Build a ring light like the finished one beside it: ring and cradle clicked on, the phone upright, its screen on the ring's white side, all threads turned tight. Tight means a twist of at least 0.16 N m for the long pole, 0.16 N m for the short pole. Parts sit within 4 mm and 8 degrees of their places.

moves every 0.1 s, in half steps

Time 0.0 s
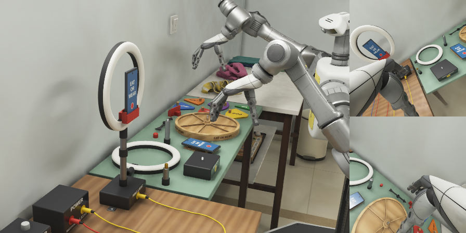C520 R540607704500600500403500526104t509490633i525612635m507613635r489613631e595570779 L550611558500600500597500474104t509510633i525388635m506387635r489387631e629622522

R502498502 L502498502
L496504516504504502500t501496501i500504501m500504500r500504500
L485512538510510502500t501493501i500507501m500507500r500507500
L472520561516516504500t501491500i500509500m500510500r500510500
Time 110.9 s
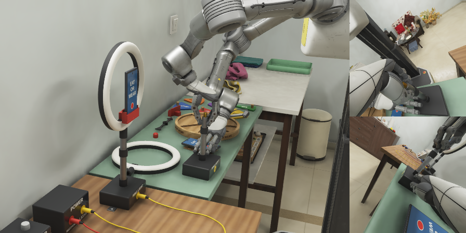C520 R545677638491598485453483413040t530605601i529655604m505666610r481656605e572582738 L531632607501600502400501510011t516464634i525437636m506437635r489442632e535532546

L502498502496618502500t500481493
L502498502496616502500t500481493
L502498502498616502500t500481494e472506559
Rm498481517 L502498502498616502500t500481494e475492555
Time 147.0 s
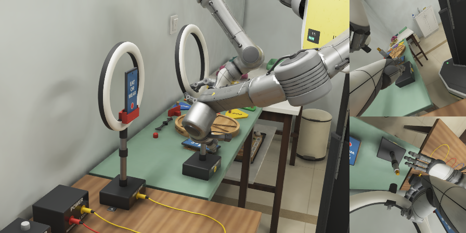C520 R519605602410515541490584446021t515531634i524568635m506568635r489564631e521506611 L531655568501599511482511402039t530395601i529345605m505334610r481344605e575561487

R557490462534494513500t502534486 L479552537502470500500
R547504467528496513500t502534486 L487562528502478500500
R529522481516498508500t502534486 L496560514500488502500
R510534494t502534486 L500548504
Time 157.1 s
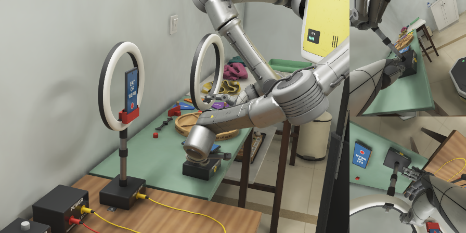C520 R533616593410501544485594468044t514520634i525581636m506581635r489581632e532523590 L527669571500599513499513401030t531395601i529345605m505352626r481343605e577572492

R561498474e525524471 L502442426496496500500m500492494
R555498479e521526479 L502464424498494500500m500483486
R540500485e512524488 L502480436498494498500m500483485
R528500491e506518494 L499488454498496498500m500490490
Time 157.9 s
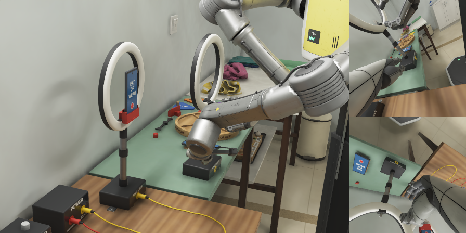C520 R545615587410501544485594468044t514520634i525581636m506581635r489581632e537530584 L527660553500599511503511401040t531395601i529345605m505334610r481343605e582563479

hold
B492499500
B477497500
B461494500
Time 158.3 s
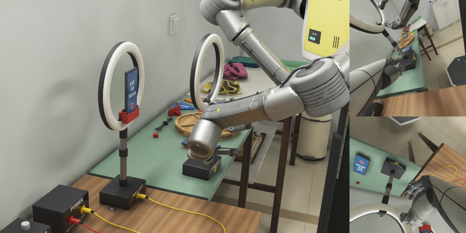C520 R547616588410501544486594468044t514520634i525581636m506581635r489581632e540530586 L529661554501599512503512401039t531395601i529345605m505334610r481343605e586563481

B450492501
B444492501
B442492500
B448493500
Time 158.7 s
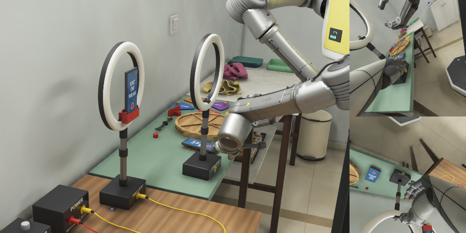C520 R570615600410501544485593468044t514520634i525581636m506581635r489581632e560530596 L551659565500599511503511401039t531395601i529345605m505334610r481343605e605563491

R492502498 B459494501
B474496501
hold
L496502500
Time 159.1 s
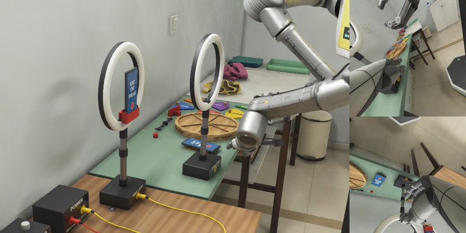C520 R580615605410501544485593468044t514520634i525581636m506581635r489581632e570530602 L561660571500599511504511401039t531395601i529345605m505334610r481343605e617564498

hold
hold
hold
hold
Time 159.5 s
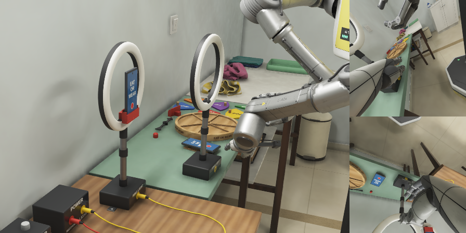C520 R578615604410501544486594468044t514520634i525581636m506581635r489581632e570530602 L560660570500599511504511401039t531395601i529345605m505334610r481343605e616563497

hold
hold
hold
hold
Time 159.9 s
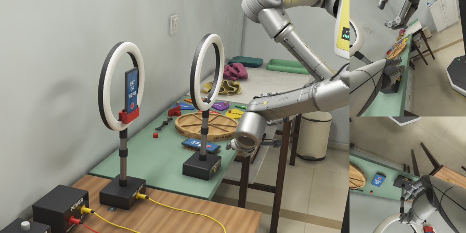C520 R579615605410501544485594468044t514520634i525581636m506581635r489581632e570530602 L561660570500599511503511401039t531395601i529345605m505334610r481343605e616563497

R502500506498500500500
R501502520492504500500e496488502
R497508538484510500500e498488504
R492514558476516499500e483494520
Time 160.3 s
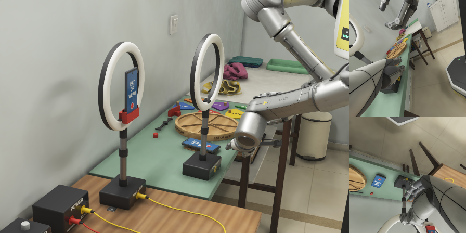C520 R579616608411504546484592463044t514520634i525581636m506581635r489581632e570528602 L561660570500599511503511401039t531395601i529345605m505334610r481343605e616563497

R490518570470520499500e467506539
R488520576468522499500e457516555
R488518576468522499500
R490518574468522499500 L502496504502500500500
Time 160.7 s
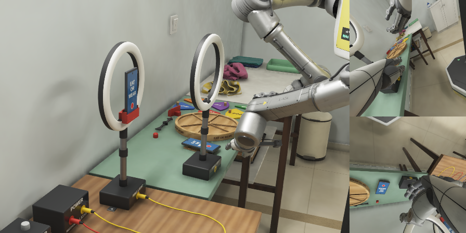C520 R576621623419515557478582447044t514520634i525581636m506581635r489581632e563531611 L561660570500599511503511401039t531395601i529345605m505334610r481343605e616563497

R490518574468524501500
R488518574470524501500e458516573
R484518574472526501500e458512579
R482518574472526499500e462506583
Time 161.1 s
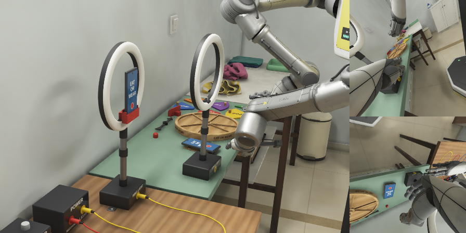C520 R574625638430529565467568435044t514520634i525581636m506581635r489581632e555534626 L561660570500599512503512401039t531395601i529345605m505334610r481343605e617564497

R480518571474528499500e464502589
R478516569474528499500e468496593
R478516569476530501500e469494597
R478516569476530501500
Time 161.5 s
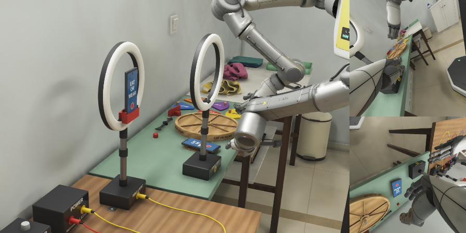C520 R570630653444542572453556431044t514520634i525581636m506581635r489581632e548535644 L561660571500599512503512401039t531395601i529345605m505334610r481343605e617564497

R478516567478530499500
R476516565478530499500e483482618 L502498502502500500500
R474514563478532499500e491480624
R474514565478532499500 L504498502
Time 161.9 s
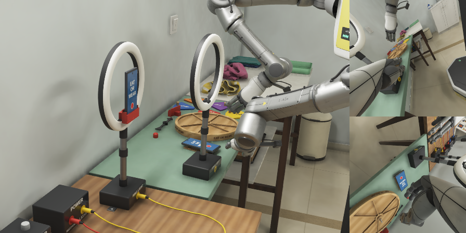C520 R565634667461554575438545435044t514520634i525581636m506581635r489581632e545532667 L560660571500599513504513401039t531395601i529345605m505334610r481343605e617564497

R474514563480532499500
R474514561480532499500
R474514561480532499500
R472514561478532499500e527476623
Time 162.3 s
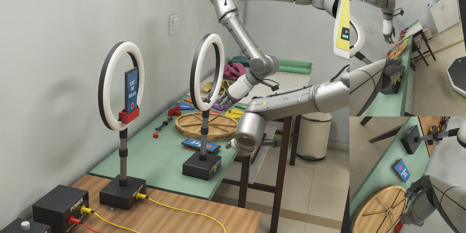C520 R560638680479565573425537445044t514520634i525581636m506581635r489581632e547526688 L561660571500599513503513401039t531395601i529345605m505334610r481343605e617564497

R470514563480534501500e542488637
R468514567480534503500e547490623 L502496502502500502500
R468516569480532505500e549488605
R464516567480532505500e553492597
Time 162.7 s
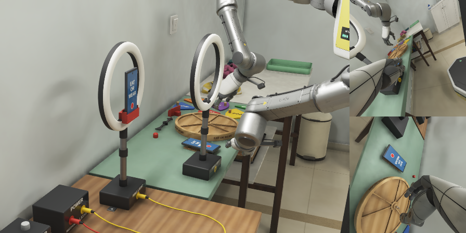C520 R554642693495575566413529461044t514520634i525581636m506581635r489581632e556524713 L560659571499599514503514401039t531395601i529345605m505334610r481343605e618564497

R464516565480532507500e550492581 L504500498
R462516565480532509500e540492559
R460516567480532509500e535488547
R460516567480530509500
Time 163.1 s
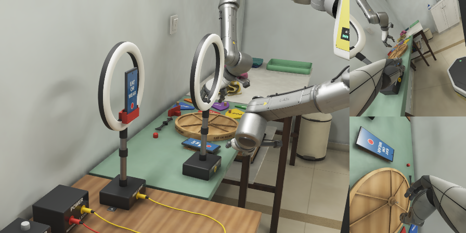C520 R546646707505583555404520479044t514520634i525581636m506581635r489581632e565522728 L561660571499599514503514401039t531395601i529345605m505334610r481343605e618565496

R458516567482530514500
R458518565484532516500
R456518565484532516500 L504498500502500500500
R454516563484530516500
